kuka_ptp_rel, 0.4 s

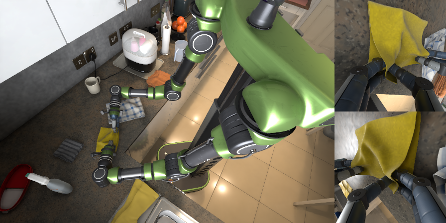R joints 11 6 81 78 -91 84, 528 -107 942, 13 60 -79, -8 -79 -61, 0, tips 0 -3 145, 12 3 146, -12 4 147. L joints -4 17 67 78 -92 80, 545 -2 943, -4 -62 -79, -14 -78 62, 0, tips 0 4 145, 12 -4 147, -12 -2 147. Torso joints 756. Base. Camera 370 386 1903, -16 -52 -84, -98 17 9

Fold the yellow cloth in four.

R: PTP_REL {A1 0.51, A2 -0.19, A3 0.90, A4 -0.83, A5 -0.63, A6 0.53}
R: GRIP(10.7)
R: SET_thumb({thumb_x 0.0, thumb_y -41.4, thumb_z 17.6})
R: SET_index({index_x 0.0, index_y 36.5, index_z 12.7})
R: SET_middle({middle_x 0.0, middle_y 37.3, middle_z 13.1})
L: PTP_REL {A1 0.37, A2 -0.25, A3 1.14, A4 -1.33, A5 -0.41, A6 0.86}
L: GRIP(10.7)
L: SET_thumb({thumb_x 0.0, thumb_y 41.4, thumb_z 18.4})
L: SET_index({index_x 0.0, index_y -37.1, index_z 12.8})
L: SET_middle({middle_x 0.0, middle_y -39.4, middle_z 13.7})
